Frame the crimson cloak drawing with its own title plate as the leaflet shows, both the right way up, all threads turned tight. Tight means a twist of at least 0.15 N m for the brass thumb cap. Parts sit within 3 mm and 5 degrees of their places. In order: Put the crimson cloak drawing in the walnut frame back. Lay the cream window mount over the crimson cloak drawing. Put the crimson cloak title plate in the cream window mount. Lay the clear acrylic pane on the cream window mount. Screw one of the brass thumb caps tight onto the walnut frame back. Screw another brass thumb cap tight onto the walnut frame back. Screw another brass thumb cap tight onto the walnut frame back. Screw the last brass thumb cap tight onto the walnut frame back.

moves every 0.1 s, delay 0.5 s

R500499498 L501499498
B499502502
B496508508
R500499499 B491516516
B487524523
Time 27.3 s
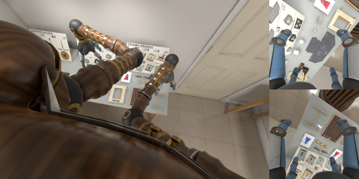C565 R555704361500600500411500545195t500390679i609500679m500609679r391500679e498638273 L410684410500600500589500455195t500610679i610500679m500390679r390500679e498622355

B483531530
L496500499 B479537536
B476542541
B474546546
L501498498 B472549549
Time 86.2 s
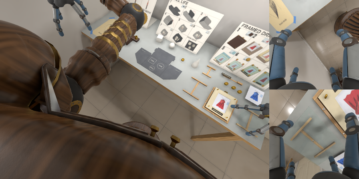C565 R682674284500600500563500578186t500397679i632500669m500603679r368500668e667557191 L409606411500600500589500455195t500610679i610500679m500390679r390500679e496578374

R463497529e504505534
R467500524e503506529
R473498520e501505526
R478499516e501505521
R485500511
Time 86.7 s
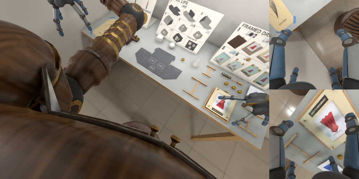C565 R659673301500600500563500578186t500397679i632500669m500603679r368500669e670557206 L409606411500600500589500455195t500610679i610500679m500390679r390500679e496578374

R492500506
R495503502
hold
hold
hold
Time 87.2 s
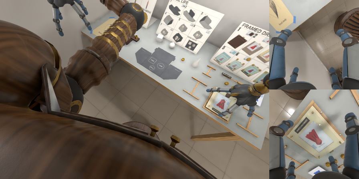C565 R648673310500600500563500578186t500397679i632500669m500603679r368500669e671559217 L409606411500600500589500455195t500610679i610500679m500390679r390500679e496578374

R499502499
R499506500500499500500
R499509500
R500509499
R499507499
R499504499
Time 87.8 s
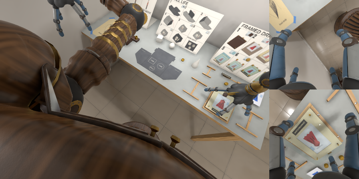C565 R647674311500600500563500578186t500397679i632500669m500603679r368500669e671561218 L409606411500600500589500455195t500610679i610500679m500390679r390500679e496578374

hold
R499500499
hold
hold
Rt500503500r501500500
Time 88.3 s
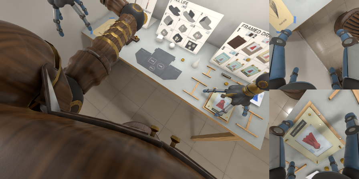C565 R647679311500600500562500578186t500397679i632500669m500603679r368500669e671564219 L409606411500600500589500455195t500610679i610500679m500390679r390500679e496578374

Rt500501500i497500502m500497501r504500502
Rt500498500i490500505m500501500r510500505
Rt500500501i483500508m500505500r516500508
Rt500496500i482500508m500506500r517500508
Rt500495500m500505500r512500506
Rr507500503
hold
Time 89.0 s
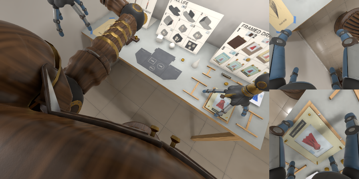C565 R647680311500600500562500578188t500396679i628500671m500603679r372500671e671564219 L409606411500600500589500455195t500610679i610500679m500390679r390500679e496578374

hold
R499491500t500503500i496500500m500497500r503500500
R499483500t500508500i491500500m500491500r508500500e500488501
R500479502500495500500t500511500i488500500m500489500r511500500
R503479506500488500500t500510500i488500500m500489500r510500500
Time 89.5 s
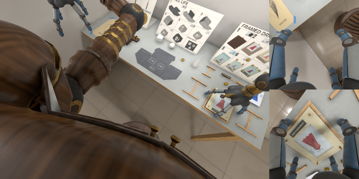C565 R647680311500600500562500578195t500390679i611500679m500610679r390500679e671564219 L409606411500600500589500455195t500610679i610500679m500390679r390500679e496578374

R507486512500477500500t500507499i488500500m500489499r510500499
R511494517500467500500t500505500i488500500m500489500r510500500e499496518
R512498520500462500500t500505500i488500500m500489500r510500500e499499522
R512498522500460500500t500507500i488500500m500488500r511500500e499502521
R512498521501459500500t500508500i488500500m500489500r511500500e499506520
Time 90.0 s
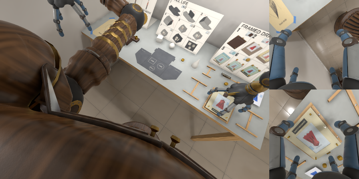C565 R648672313500600500555500584177t500402679i597500679m500598679r402500680e671559219 L409606411500600500589500455195t500610679i610500679m500390679r390500679e496578374

R512500520501459500500t500508500i488500500m500489500r511500500e498507520
R512499521501459499500t500509500i488500500m500488500r511500500e498506521
R512499521500460499500t500509500i488500500m500488500r511500500e497507522
R512497522500460499500t500509500i488500500m500488500r511500500e497504521
R512501520500459500500t500509500i488500500m500488500r512500500e497510520
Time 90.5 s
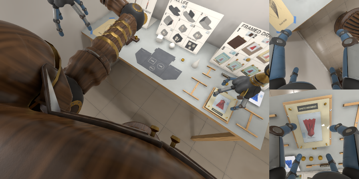C565 R655671323499600500486500599149t500412679i579500679m500580679r418500679e670559228 L409607411500600500589500455195t500610679i610500679m500390679r390500679e496578374

R513498521501459499500t500509500i488500500m500488500r512500500e497508521
R512500521501459499500t500511500i488500500m500488500r512500500e496508522
R512499521501460499500t500512500i488500500m500488500r513500500e495508523
R511499519501463500500t500512500i488500500m500487500r513500500e495507522
R510499516500467499500t500512500i488500500m500487500r513500500
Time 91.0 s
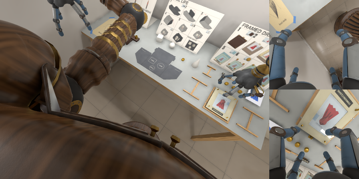C565 R662670335499600499420499560117t500426679i561500679m500563679r435500679e669562238 L409606411500600500589500455195t500610679i610500679m500390679r390500679e496578374

R507501513500474499500t500513500i487500500m500487500r513500500
R505503509501481499500t500513500i489500500m500488500r513500500
R503505505501490499500t500513500i494500500m500494500r507500500
R501506501t500513499i496500499m500495499r507500499
R499504499500500500500t500503499i497500499m500497499r503500499
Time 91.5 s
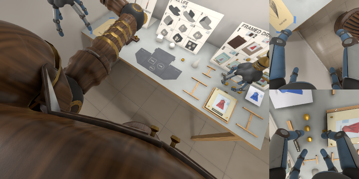C565 R669670347499600499401499486076t500446679i541500679m500542679r456500679e666564248 L409606411500600500589500455195t500610679i610500679m500390679r390500679e496578374

Rt500506497i487500495m500487495r514500495
Rt500502500i499500500m500499500r502500500
hold
Rt500501501
Ri502500500m500501500r499500500
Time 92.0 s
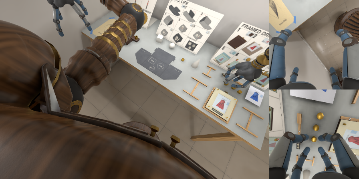C565 R670673349499600499404499473050t500463679i532500679m500533679r467500679e666567250 L409606411500600500589500455195t500610679i610500679m500390679r390500679e496578374

R500502499t500507497i489500495m500488495r511500495
R500506499501500499500t500501500i500499500m500499500r500501500
R499511499t500505498i493500497m500493497r507500497
R499514499t500498502i507500503m500507503r493500503e497508508
R499513499t500500501i500500501m500501500r501500500
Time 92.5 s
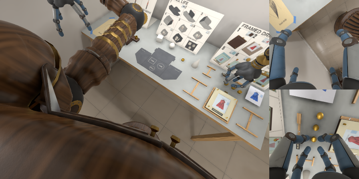C565 R670673349499600499404499474046t500466678i531500678m500531678r469500679e666567250 L409606411500600500589500455195t500610679i610500679m500390679r390500679e496578374

R499509500t500498502i506500503m500507503r494500503
R499505499r496500501
hold
Rm500501500
hold
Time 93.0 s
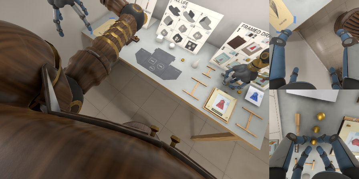C565 R670680349500600500404500474040t500469678i528500678m500528677r472500678e665571251 L409607411500600500589500455195t500610679i610500679m500390679r390500679e496578373

hold
R499499500500499500500t500505500i495500500m500495500r505500500
R499499500500498500500
R499499499500497500500t500505500i494500500m500495500r505500500
R500499499500497500500t500505500i494500500m500495500r505500500
R500499499500498500500t500505500i494500500m500495500r505500500
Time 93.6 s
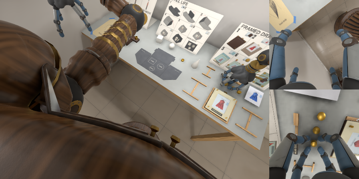C565 R670682349500600500404500474044t500468679i531500679m500531679r468500679e665572251 L409607411500600500589500455195t500610679i610500679m500390679r390500679e496579373

R499499500500498500500t500505500i494500500m500495500r505500500
Rt500505500i494500500m500495500r505500500
Rt500505500i494500500m500495500r505500500
R499499499t500501500i499500500m500497500r501500500
Rt500504497i492500495m500493496r508500496
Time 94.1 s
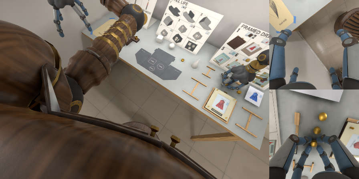C565 R671682349500600500405500469029t500476679i523500679m500524679r475500679e665573251 L409607411500600500589500455195t500610679i610500679m500390679r390500679e496579373

Rt500509494i486500491m500486492r514500492
Rt500513493i481500489m500482489r519500489
hold
Rt500511494i483500491m501484491r518501490
hold
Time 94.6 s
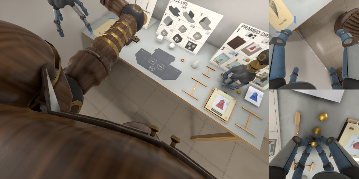C565 R670682349500600500405500468021t500480679i519500679m500520679r479500679e665573252 L409607411500600500589500455195t500610679i610500679m500390679r390500679e496579373

Ri484499491
hold
R499497499
R499492499
R499485499500499500500
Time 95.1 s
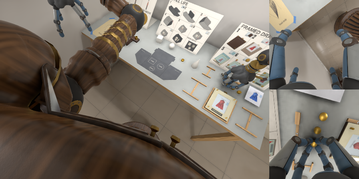C565 R670682349500600500405500468019t500481678i518501678m499519678r480499679e665573251 L409607411500600500589500455195t500610679i610500679m500390679r390500679e496579373

R497477498500496500500
R493474496500491500500i484498491m503484491r518502490e501485498
R486480491500481500500e502487495
R479487487500470500500e503490491
R473494483500461500500e503495491
R471493482500457500500e503495490
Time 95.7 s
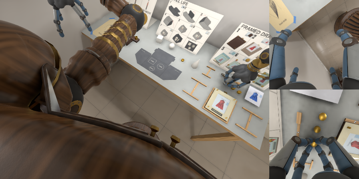C565 R670676349500600500406500466019t500481678i518501678m499519678r480499679e666570250 L409607411500600500589500455195t500610679i610500679m500390679r390500679e496578373

R472494483499459501500e502496492
R475496485499464501500e501499495
R480497488500471501500e501500496
R485497491500478501500e500498499
R490498493500485500500e500500500
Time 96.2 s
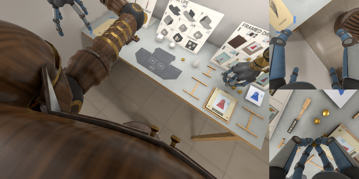C565 R659669342501600501442501419019t500481678i518500678m500519678r480500679e668562243 L409606411500600500589500455195t500610679i610500679m500390679r390500679e496578373

R494499495500491500500e500503501
R497498497e499501503
hold
hold
hold
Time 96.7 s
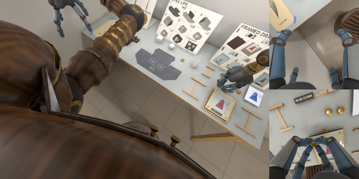C565 R649668336500600501489501401019t500481678i518500678m500519678r480500679e669561239 L409607411500600500589500455195t500610679i610500679m500390679r390500679e496579374

R500504500499500500500
R500508500
R500511500
R500511499
R499509499
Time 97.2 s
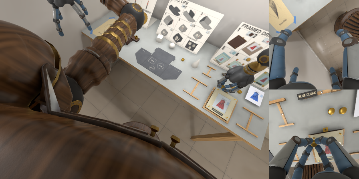C565 R648667336500600500492500400019t500481678i518500678m500519678r480500679e669559239 L409606411500600500589500455195t500610679i610500679m500390679r390500679e496578374

R499506499
R499505499m501485492
R499505500
R499504500
R499503499
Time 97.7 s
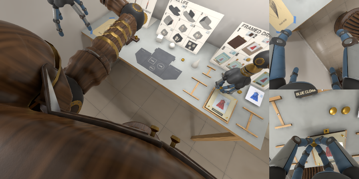C565 R649672336500600499492499400019t500481678i518500678m500519678r480500679e668563240 L409606411500600500589500455195t500610679i610500679m500390679r390500679e496578374

hold
hold
hold
hold
R499499499500520500500e499499505
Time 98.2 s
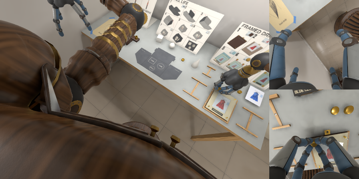C565 R649675336500600500492500400019t500481678i518500678m500519678r480500679e668565241 L409606411500600500589500455195t500610679i610500679m500390679r390500679e496578374

R499499499500539500500
R499499499500546500500r518500489
R499499500500546500500e499506503
R499499500500546499500
R499499500500547499500e500503503
R498499499500547500500
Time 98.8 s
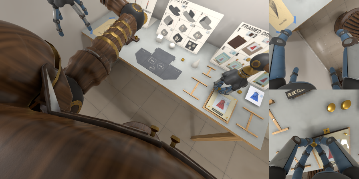C565 R649676336499600500464500407019t500481678i518499678m500519678r480500679e668565241 L409606411500600500589500455195t500610679i610500679m500390679r390500679e496578374

R499498499500546500500i484500491m499484491r518499490e499505503
R499499499500546500500
R499499499500546500500e499506503
R499499499500546500500e500504501
R499499499500547500500
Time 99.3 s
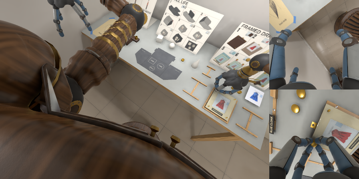C565 R648674336500600500405500470019t500481678i518499679m501519678r480500678e668566240 L409605411500600500589500455195t500610679i610500679m500390679r390500679e496577374

R499498499500547500500e499507503
R499499499500546500500
R499499499500546500500e499506503
R499499499500546500500
R500499500500546500500e499506503
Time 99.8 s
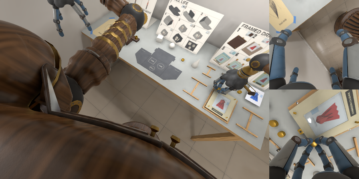C565 R648675336500600500417500555019t500481678i518500679m500519678r480500678e669569239 L409606411500600500589500455195t500610679i610500679m500390679r390500679e496578374

R499499500500546500500
R499499499500546500500e499507502
R499499499500546500500
R499499499500547500500e499507502
R499499499500547500500
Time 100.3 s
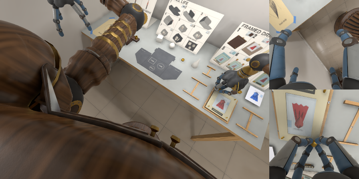C565 R648676336500600500490500600019t500481678i518500679m500519678r480500678e668572238 L409606411500600500589500455195t500610679i610500679m500390679r390500679e496578374

R500499499500546500500e499507501
R500499499500546499500t500511494i484500491r517499491
R499499499500546499500e499508500
R499499499501546500500
R499499499500547500500e499509499
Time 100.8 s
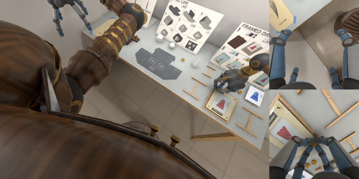C565 R648676336500600500572500570019t500481678i518500679m500519678r480500678e668575238 L409606411500600500589500455195t500610679i610500679m500390679r390500679e496578374

R499499499500547500500
R499499499500546500500e498510502
R499499499500546500500
R499499499500541500500e498509502
R499499499500526499500
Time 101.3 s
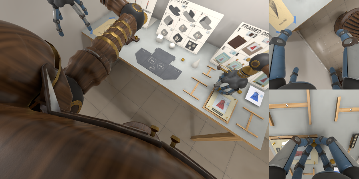C565 R648676336500600500599500488019t500481678i518500679m500519678r480499678e668579236 L409606411500600500589500455195t500610679i610500679m500390679r390500679e496578374

R499499499500513499500
R499499499500508500500
R499499499500506500500
R499499499500506500500
R499499499500507500500
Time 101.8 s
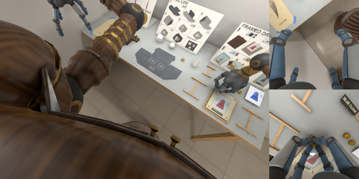C565 R648676336500600500565500424018t500481678i518500679m500519678r480499678e667584235 L409606411500600500589500455195t500610679i610500679m500390679r390500679e496578374

R499499499500507500500
R499499499500507500500e499501505
R499499499500507500500
R499499499500507500500e498508502
R498499500500507500500e494526499
